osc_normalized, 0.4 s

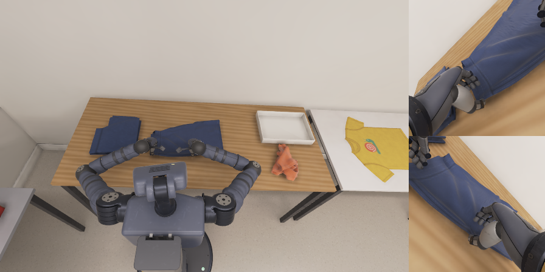R 495 -91 46, 0 0 -100, 98 18 0, 36, tips 15 21 124, 21 73 125, 4 72 125, -13 73 121, -28 75 109. L 501 143 38, 0 0 -100, -100 9 0, 36, tips 15 -21 124, 21 -72 125, 4 -72 125, -12 -73 122, -28 -74 109. Base. Camera -205 -88 1152, 60 -6 -80, -1 -100 7

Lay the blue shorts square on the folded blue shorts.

[0.041, -0.091, 0.205, 0.001, -0.001, 0.053, 0.24, 0.000, 0.000, 0.000, 0.000, 0.000, 0.000, 0.000, 0.000, 0.000, 0.000, 0.000, 0.000, 0.000, 0.000, 0.000, 0.020, 0.039, 0.163, -0.003, 0.000, -0.009, 0.25, 0.000, 0.000, 0.000, 0.000, 0.000, 0.000, 0.000, 0.000, 0.000, 0.000, 0.000, 0.000, 0.000, 0.000, 0.000, 0.000, 0.000, 0.000]
